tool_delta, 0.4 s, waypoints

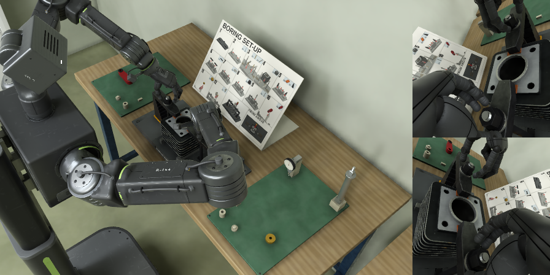R -21 995 874, 0 100 0, -6 0 100, 36, tips 11 16 104, 20 64 104, 6 65 105, -8 35 51, -18 33 47. L -129 994 1032, 1 100 1, -99 0 17, 36, tips 15 -16 105, 20 -64 105, 5 -66 105, -8 -35 51, -19 -34 46. Base. Camera 1162, 0 76 65, 100 0 0

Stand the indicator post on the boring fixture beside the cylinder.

R481489457500502509504t502496500i500502501m500502500r500499503l500500501 L500500466500500500496t498499500i500501500m500503500r500500503l501500503 B500500500
